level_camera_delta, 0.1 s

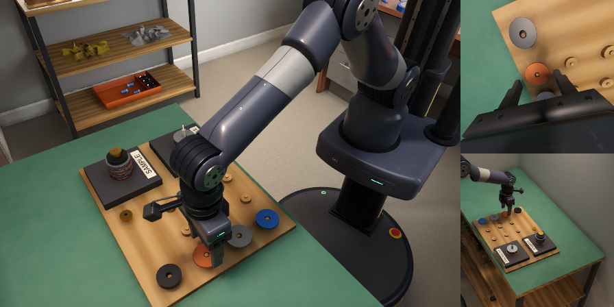R -44 598 388, 1 100 0, -56 0 83, 68. Base. Camera 656, 0 68 74, 100 -1 0

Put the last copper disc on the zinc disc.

R500504500 B500500500
